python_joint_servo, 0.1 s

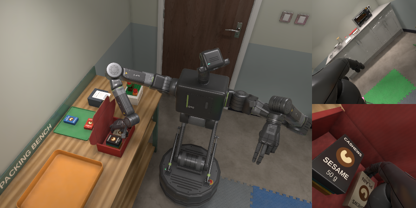R joints -32 117 4 130 70 -87 143, 268 -483 22, -21 0 -98, 1 -100 0, 86, tips 15 -4 124, 24 97 126, 7 97 125, -10 43 55, -22 42 51. L joints 108 67 -53 109 84 -93 32, 445 282 418, 21 -1 -98, -97 15 -21, 96, tips 15 12 123, 24 -106 124, 6 -106 125, -10 -40 66, -21 -39 60. Torso joints 254. Base. Camera 1175 45 1311, -68 -21 -70, -32 95 2
right.servo_j([-0.554, 2.050, 0.062, 2.272, 1.223, -1.520, 2.504])
right.gripper.move(0.086)
right.move_thumb(0.015, -0.004, 0.124)
right.move_index(0.024, 0.097, 0.126)
right.move_middle(0.007, 0.097, 0.125)
right.move_ring(-0.010, 0.043, 0.055)
right.move_little(-0.022, 0.042, 0.051)
left.servo_j([1.887, 1.174, -0.926, 1.895, 1.474, -1.631, 0.551])
left.gripper.move(0.096)
left.move_thumb(0.015, 0.012, 0.123)
left.move_index(0.024, -0.106, 0.124)
left.move_middle(0.006, -0.106, 0.125)
left.move_ring(-0.010, -0.040, 0.066)
left.move_little(-0.021, -0.039, 0.060)
torso.move(0.254)
base.move(0.000, 0.000, 0.000)

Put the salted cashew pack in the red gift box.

right.servo_j([-0.558, 2.050, 0.065, 2.273, 1.224, -1.520, 2.505])
right.gripper.move(0.092)
right.move_thumb(0.015, -0.007, 0.124)
right.move_index(0.024, 0.100, 0.126)
right.move_middle(0.007, 0.101, 0.125)
right.move_ring(-0.010, 0.041, 0.059)
right.move_little(-0.022, 0.041, 0.054)
left.servo_j([1.886, 1.175, -0.926, 1.895, 1.474, -1.629, 0.551])
